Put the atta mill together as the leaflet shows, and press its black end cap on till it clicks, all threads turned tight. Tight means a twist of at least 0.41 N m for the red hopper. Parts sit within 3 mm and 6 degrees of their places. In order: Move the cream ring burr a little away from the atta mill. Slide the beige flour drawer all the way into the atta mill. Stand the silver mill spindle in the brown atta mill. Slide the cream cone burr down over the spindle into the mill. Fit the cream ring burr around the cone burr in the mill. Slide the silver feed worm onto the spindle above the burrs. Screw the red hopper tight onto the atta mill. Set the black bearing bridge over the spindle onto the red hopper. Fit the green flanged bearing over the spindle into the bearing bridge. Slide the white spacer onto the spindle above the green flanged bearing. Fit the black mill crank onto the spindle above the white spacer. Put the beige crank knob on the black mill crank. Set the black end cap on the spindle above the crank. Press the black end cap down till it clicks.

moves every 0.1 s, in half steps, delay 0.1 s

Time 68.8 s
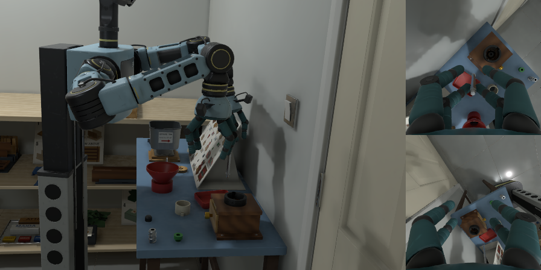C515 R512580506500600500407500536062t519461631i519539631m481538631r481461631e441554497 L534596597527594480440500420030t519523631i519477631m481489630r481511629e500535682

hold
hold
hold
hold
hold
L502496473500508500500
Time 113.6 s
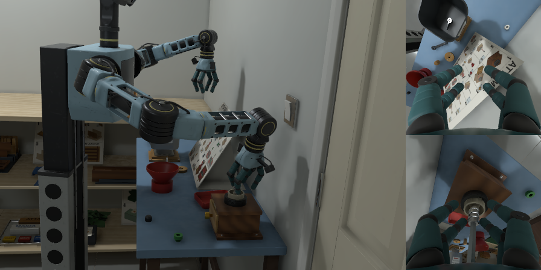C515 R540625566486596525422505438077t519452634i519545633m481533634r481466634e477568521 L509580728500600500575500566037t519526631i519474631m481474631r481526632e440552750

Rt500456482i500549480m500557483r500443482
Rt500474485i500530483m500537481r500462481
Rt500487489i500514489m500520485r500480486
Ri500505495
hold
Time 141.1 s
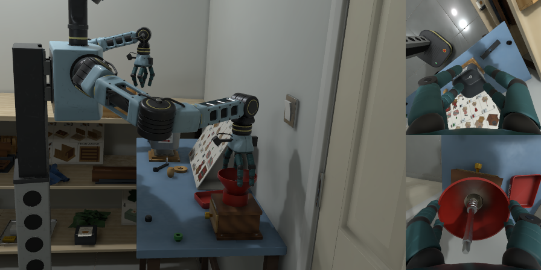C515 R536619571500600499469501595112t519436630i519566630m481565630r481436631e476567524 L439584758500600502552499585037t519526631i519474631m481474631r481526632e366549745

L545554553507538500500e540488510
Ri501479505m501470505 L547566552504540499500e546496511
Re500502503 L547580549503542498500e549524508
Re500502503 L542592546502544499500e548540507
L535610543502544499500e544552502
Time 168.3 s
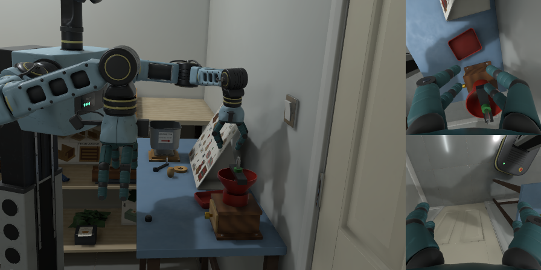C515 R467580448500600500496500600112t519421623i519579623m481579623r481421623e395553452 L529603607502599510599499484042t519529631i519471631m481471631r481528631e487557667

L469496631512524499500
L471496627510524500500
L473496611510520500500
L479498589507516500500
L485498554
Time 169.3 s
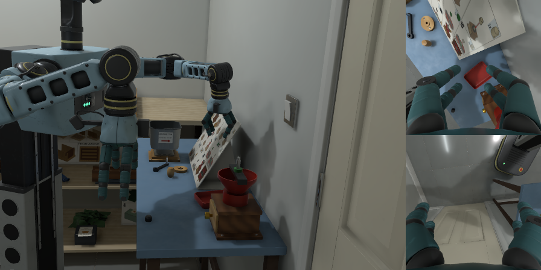C515 R467580448500600500496500600112t519421623i519579623m481579623r481421623e396553452 L523603636506598517594500466042t519529631i519471631m481471631r481528631e472554687

L497498502 B499507503
B498518509
B496530516
B495541522
B494551527
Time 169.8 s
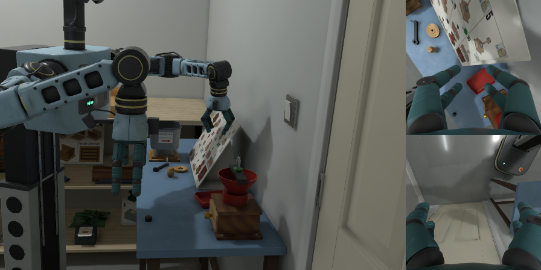C515 R474581462500600501491499600112t519421623i519579623m481579623r481421623e403553464 L522602652505598518596500471042t519529631i519471631m481471631r481528631e468554702

B493557530
B492560531
B492559531
B492557530
B493551528
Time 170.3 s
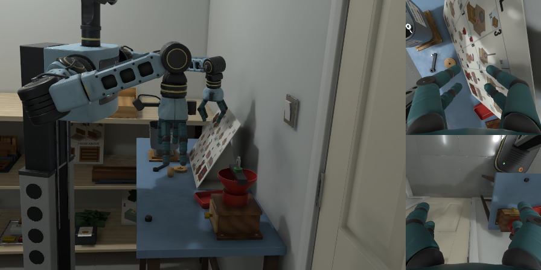C515 R491580505500600500480500598112t519421623i519579623m481579623r481421623e419553497 L516603699503598518598500482042t519529631i519471631m481471631r481528631e458554741

B494543523
B496533518
B498521511
B499509505
hold
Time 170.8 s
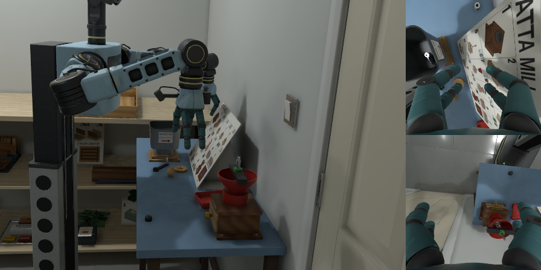C515 R497580527500600500474500597112t519421623i519579623m481579623r481421623e426553515 L511603722502598518599500487042t519529631i519471631m481471631r481528631e451554760

hold
hold
hold
hold
L503480523502506499500t500498500i500504499m500503500r500497500
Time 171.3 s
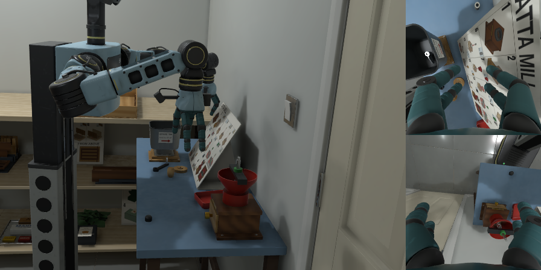C515 R497580525500600500474500597112t519421623i519579623m481579623r481421623e426553514 L511603721502598518599500487042t519529631i519471631m481471631r481528631e451554760

L505460544504512499500t500492498i500513497m500512498r500489498
L512450576506518498500t500497500i500505499m500505500r500496500
L516456601509520498500t500491498i500513497m500512497r500488497
L519464621510522497500t500503501i500495501m500495501r500504501
L521468627510524497500
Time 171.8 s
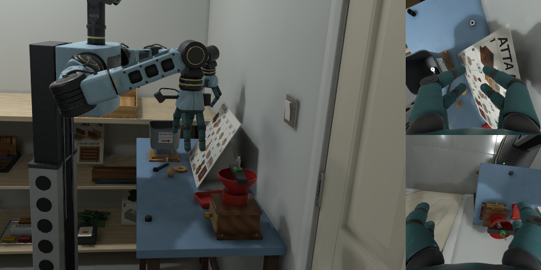C515 R497580525500600500474500597112t519421623i519579623m481579623r481421623e426553514 L514594738505597522597500475024t519522630i519481629m481481629r481519629e445552763

L522472629509524496500
L522476629509524496500r500504501
L522486629511522494500
L521502627511522494500
L519528621511522494500
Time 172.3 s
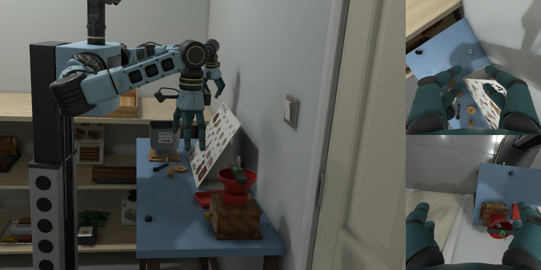C515 R497580525500600500474500597112t519421623i519579623m481579623r481421623e426553514 L519590766512596526591500459037t519527631i519474631m481474631r481526631e438551765

L518556610509522496500
L514586588
L510606566505508496500
L505620539
L502628519
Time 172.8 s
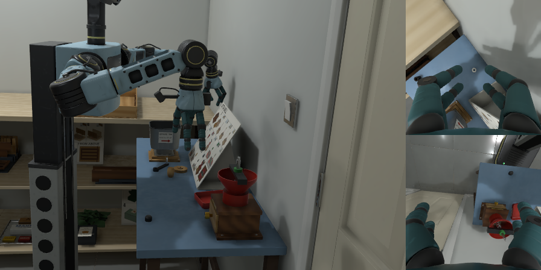C515 R497580526500600500474500597112t519421623i519579623m481579623r481421623e426553514 L523608785516594529586500449037t519527631i519474631m481473631r481526631e437553766

L498632507
L498634501
L499632498e530528487
L498626497
L498608497
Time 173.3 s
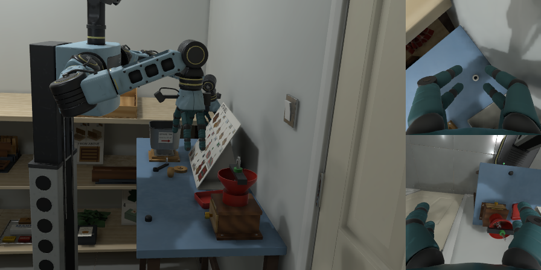C515 R497580525500600500474500597112t519421623i519579623m481579623r481421623e426553514 L523637786517594529586500449037t519527631i519474631m481473631r481526631e442559763

L496586495
L495554496
hold
L497506500
hold
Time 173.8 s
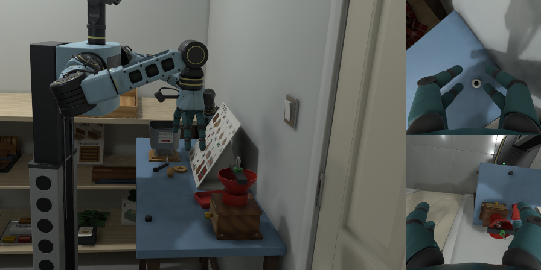C515 R497580525500600500474500597112t519421623i519579623m481579623r481421623e426553514 L523649785517594529586500449037t519527631i519474631m481473631r481526631e445563762

hold
hold
hold
L499498498
L498498497
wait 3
L502512493
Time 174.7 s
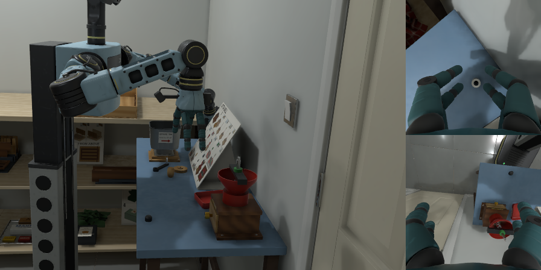C515 R497580525500600500474500597112t519421623i519579623m481579623r481421623e426553514 L523649785517594529586500449037t519527631i519474631m481473631r481526631e445563762

L506526488
L506540488
L502542493
L499538496
L497528500
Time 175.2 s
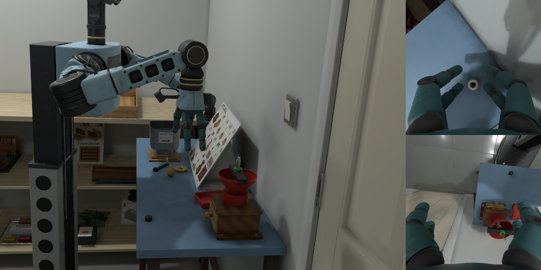C515 R497580525500600500474500597112t519421623i519579623m481579623r481421623e426553514 L524656783517594529586500449037t519527631i519474631m481473631r481526631e448567759

L499516498
hold
hold
hold
Lm500506500r500494500
Lm500509498r500491498
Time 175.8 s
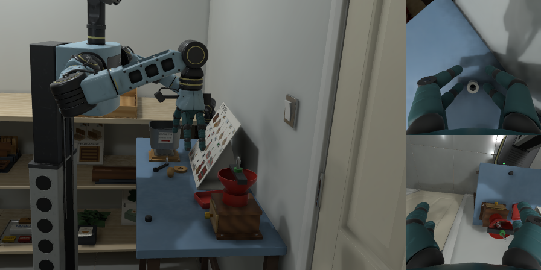C515 R497580525500600500474500597112t519421623i519579623m481579623r481421623e426553514 L524659783517594529586500449037t519527631i519474631m481474631r481525631e449568758

Lm500509498r500491498
Lm500508498r500491498
Lm500507499r500493499
Lm500507499r500493499
Lm500507499r500492498
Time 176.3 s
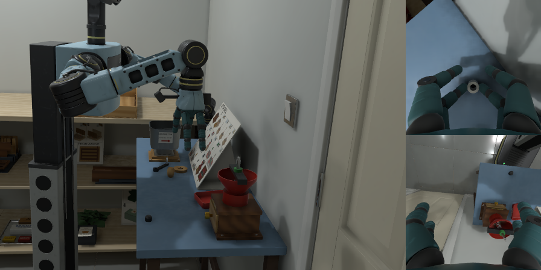C515 R497580525500600500474500597112t519421623i519579623m481579623r481421623e426553514 L524659783517594529586500449037t519527631i519474631m481483630r481517630e449568758

hold
L497500500m500507498
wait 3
L497474500500502500500
L498446501500504500500
L498410501502512499500
L497388500500518500500
